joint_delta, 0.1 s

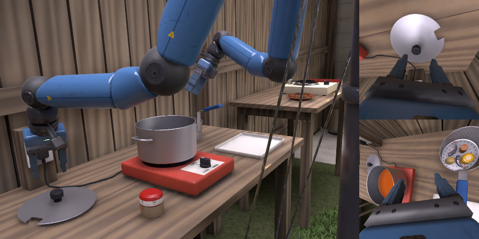R joints 35 3 111 32 -98 151, 481 -350 251, 47 31 -83, 13 -95 -29, 77. L joints 9 21 68 12 -76 -43, 616 251 126, 26 -17 -95, 54 84 0, 58. Torso joints 800. Base. Camera -75 762 423, 48 -85 -23, -88 -48 -6

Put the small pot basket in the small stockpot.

R482556447421449531495 L482487510471525606500 B500500500
